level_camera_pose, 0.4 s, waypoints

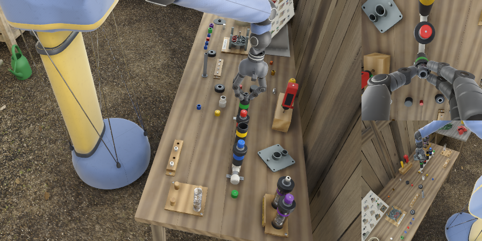R 279 826 995, -3 100 1, -98 -3 20, 19, tips 0 -20 176, 15 20 178, -15 21 178. Base. Camera 1019, 0 70 71, 100 0 0
R570707499497600501402497520019t500500500i500500500m500500500 B500500500

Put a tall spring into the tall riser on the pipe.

R569701501498600500402498520028t500495500i500505500m500505500
